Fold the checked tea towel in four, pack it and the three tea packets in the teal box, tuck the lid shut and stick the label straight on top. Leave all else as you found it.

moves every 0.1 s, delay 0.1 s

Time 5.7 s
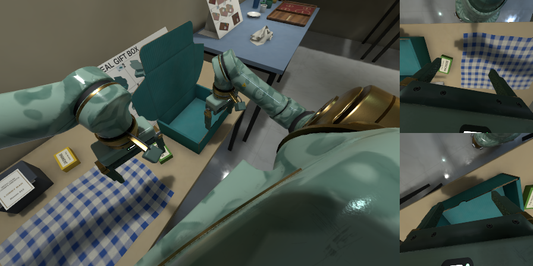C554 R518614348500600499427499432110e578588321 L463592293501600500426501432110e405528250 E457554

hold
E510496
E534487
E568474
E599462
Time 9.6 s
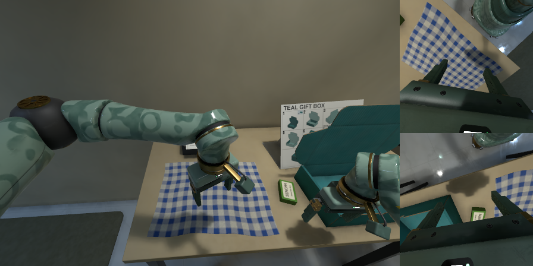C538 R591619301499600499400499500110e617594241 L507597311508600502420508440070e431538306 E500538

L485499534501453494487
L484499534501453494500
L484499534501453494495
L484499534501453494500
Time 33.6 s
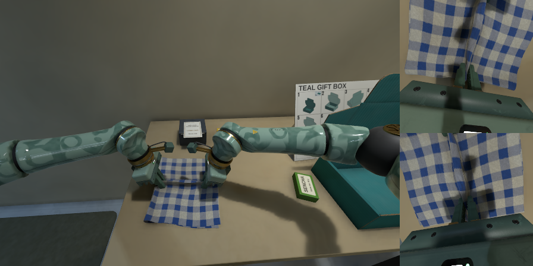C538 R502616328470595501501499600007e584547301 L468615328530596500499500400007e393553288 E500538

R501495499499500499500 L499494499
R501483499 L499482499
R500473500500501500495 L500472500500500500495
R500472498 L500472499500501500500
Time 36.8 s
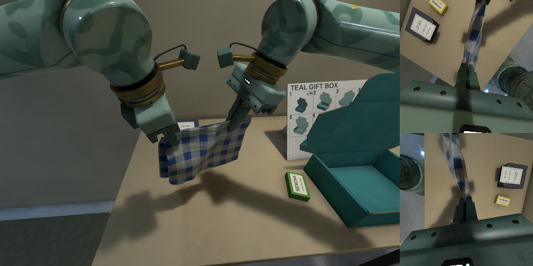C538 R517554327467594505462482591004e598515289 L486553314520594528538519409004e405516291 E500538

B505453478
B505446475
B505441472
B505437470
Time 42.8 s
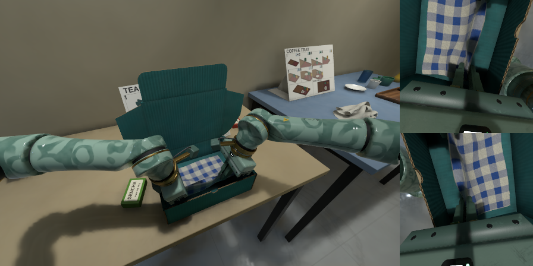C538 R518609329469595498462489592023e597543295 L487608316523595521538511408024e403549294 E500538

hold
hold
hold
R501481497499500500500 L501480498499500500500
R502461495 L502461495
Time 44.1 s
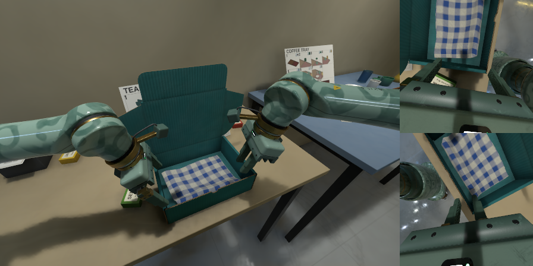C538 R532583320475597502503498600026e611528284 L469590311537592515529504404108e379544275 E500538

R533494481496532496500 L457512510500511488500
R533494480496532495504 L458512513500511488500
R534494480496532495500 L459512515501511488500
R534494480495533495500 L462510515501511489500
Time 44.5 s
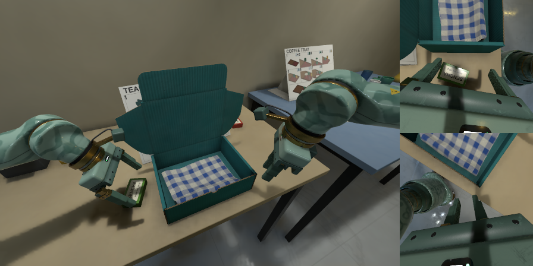C538 R546580311484598507548502587030e621527273 L450595316554584507513500401108e369548259 E500538

R533494480495532495500 L477505509501507493500
R534493480496532495500 L492502503
R534493479496532496500
R532494480496530496503
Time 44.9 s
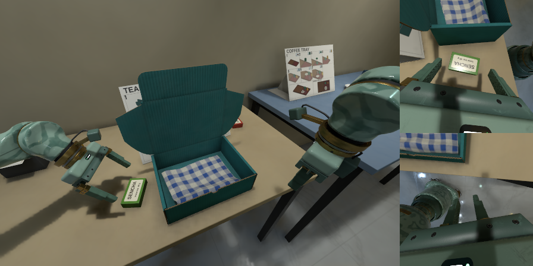C538 R560577303494600507584502555030e628527262 L442597319562578503505500400108e368549257 E500538

R519497488497519497500
R507499496
hold
hold
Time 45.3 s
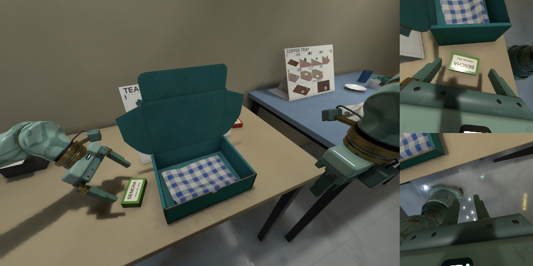C538 R567576299498600505594500534033e630528258 L442597319562579503505500400108e368549257 E500538

hold
hold
L504519502
L508536503
L509535502
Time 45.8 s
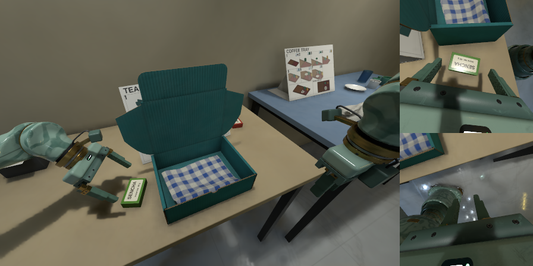C538 R567576299498600505594500534033e630528259 L444603320562579503505500400108e369552259 E500538

L507523501
L504514499500500501500
L503508499
hold
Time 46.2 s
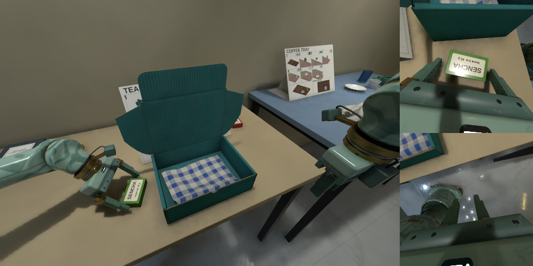C538 R567576299498600505594500535033e630528259 L446612320561579503505500400108e371555261 E500538

L500501500
L499500500500500500497
hold
L500499499
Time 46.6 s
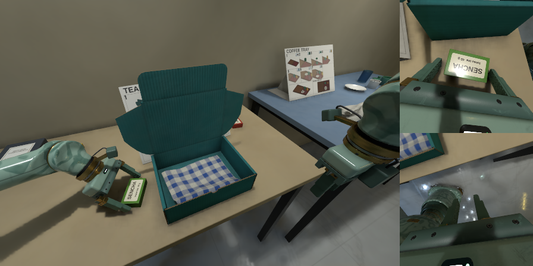C538 R567576299498600505594500535033e630528259 L446613320561579503505500400108e371555261 E500538

L501499499500500500496
hold
L500499500
L500499500500500500497
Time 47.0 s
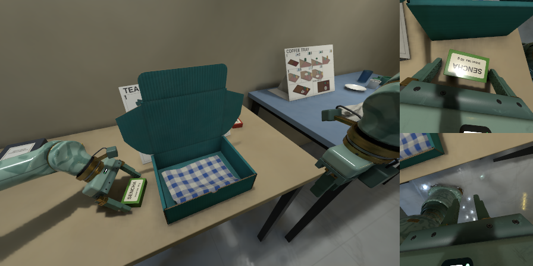C538 R567576299498600505594500535033e630528258 L447613320561579503505500400104e371555261 E500538

hold
L500500499500500500497
hold
L500499500501500500497
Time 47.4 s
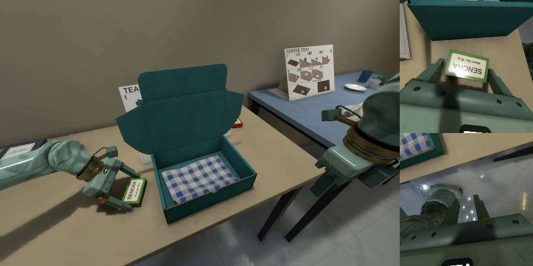C538 R567576299498600505594500535033e630528258 L446613320561579503505500400098e371555261 E500538

L500499500
L500500499500500500497
hold
L500499500500500500497
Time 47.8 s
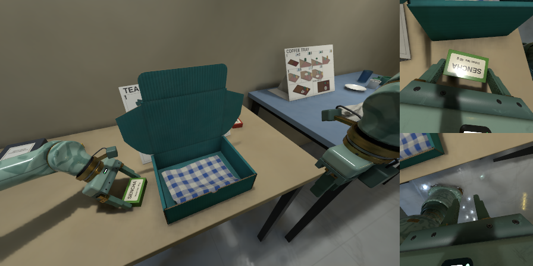C538 R567576299498600505594500535033e630528259 L447613320561579503505500400092e371555261 E500538

L500499500
L500499500500500500497
hold
hold
hold
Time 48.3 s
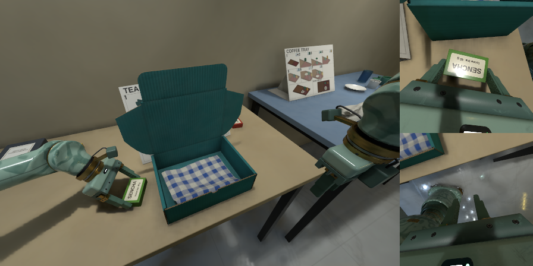C538 R567576299498600505594500535033e630528258 L446613320561579503505500400089e371555261 E500538

L501482499
L504464498500499500500e496484498
L512455495500494500500
L521455494500489500500
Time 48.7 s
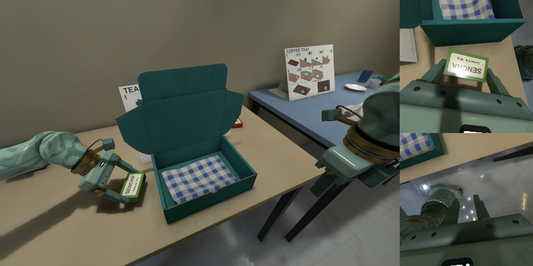C538 R567576299498600505594500535033e630528259 L449601319561579505509500400089e370550261 E500538

L528460495500486500500
L534467499500485499500
L540476505500489499500
L545484510500494500500
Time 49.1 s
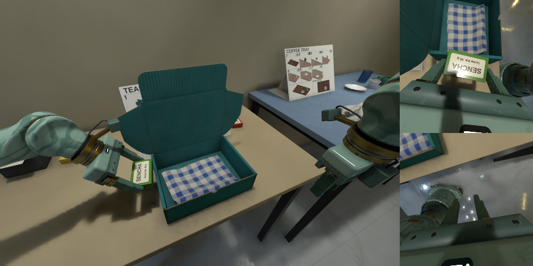C538 R567576299498600505594500535033e630528259 L463586319559579517528500404089e373547267 E500538

L549492516500497500500
L551498520500497499500
L552501521500497499500e541500540
L552501522500497500500
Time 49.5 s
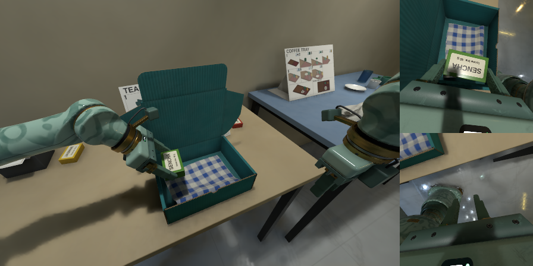C538 R567576299498600505594500535033e630528258 L485585327558579519532500405089e388547284 E500538

L551501522501497500500
L551502522501497500500
L550503521501497500500
L547507520501497500500
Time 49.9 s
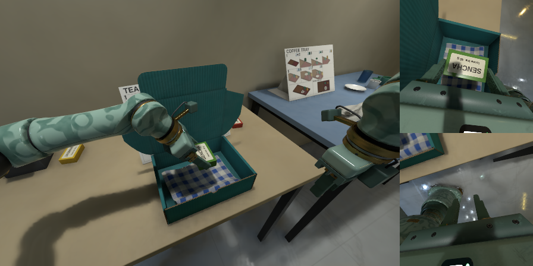C538 R567576299498600505594500535033e630528259 L507586337557579522536500407089e409547297 E500538

L535519515
L521533509500498499500
L508543505
L501547501
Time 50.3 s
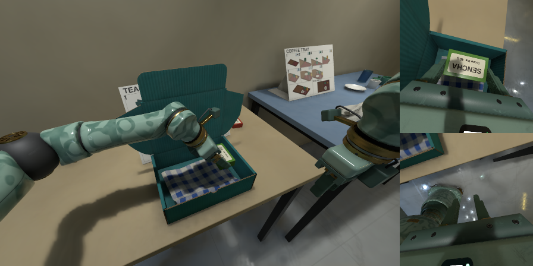C538 R567576299498600505594500535033e630528258 L518598341557579523539500408089e420554300 E500538

L499538500
L499524500501500500510
L499510499
L499503499
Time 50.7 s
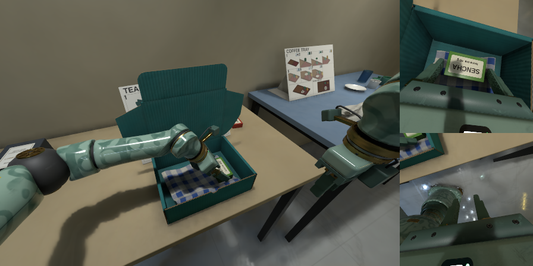C538 R567576299498600505594500535033e630528258 L518609341557579524539500408099e421561299 E500538

hold
hold
hold
hold
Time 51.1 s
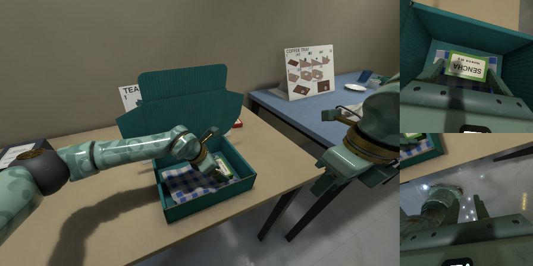C538 R567576299498600505594500535033e630528258 L518609342557579524539500408099e420561299 E500538

hold
L499499499
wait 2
L500499500
hold
L500496500
L500478500
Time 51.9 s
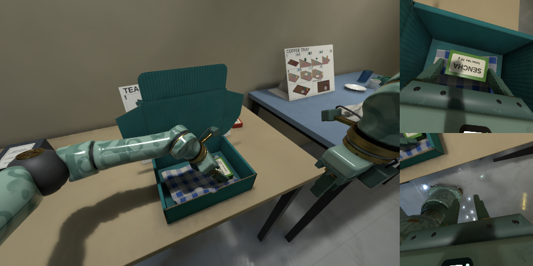C538 R567576299498600505594500535033e630528258 L517609342557579524539500408099e420561299 E500538

L499459499
L495453498
L489458496498498501497
L474470493496490502500
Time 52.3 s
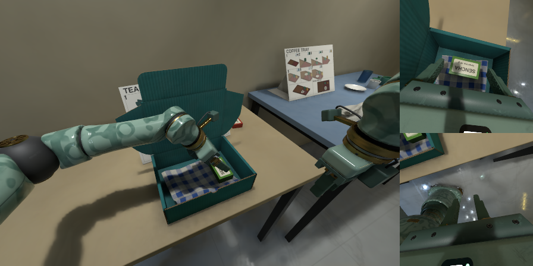C538 R567576299498600505594500535033e630528259 L515591341556579524540500408096e417551300 E500538

L458483490494483503496
L448490487493479503500
L444493486493478504497
L443494485493478504500
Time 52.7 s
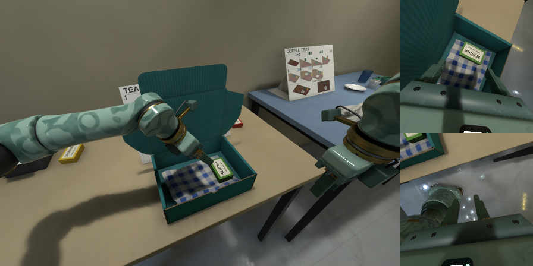C538 R567576299498600505594500535033e630528258 L495585336545584531564494424089e402545294 E500538

L444494484493479504496
L443494484493479504500
L442495485492478504496
L442495485492478504500e471488473
